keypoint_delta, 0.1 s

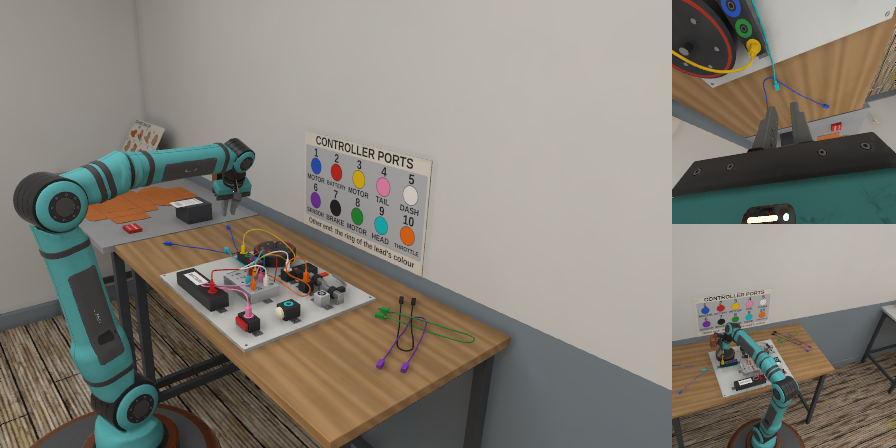R -337 534 1610, -23 90 36, -85 0 -53, 19. Base. Camera 725, 1 33 94, 100 -3 0

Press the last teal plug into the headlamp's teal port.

R490590507504469547497469561 B500500500
